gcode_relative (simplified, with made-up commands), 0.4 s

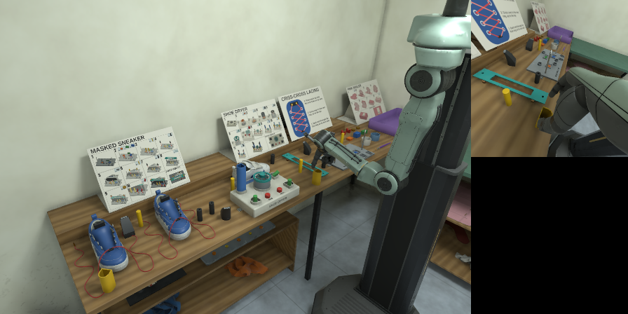R -44 -467 126, 0 -34 -94, -100 3 -1, 39, tips 19 16 149, 19 96 150, 8 53 90, -13 49 80. Base. Camera 1203 420 952, -54 -70 -47, -79 62 -1

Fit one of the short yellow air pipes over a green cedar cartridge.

G91 G1 X-0.2 Y0.0 Z-8.0 A-0.1 B0.1 C-0.1 S39.4
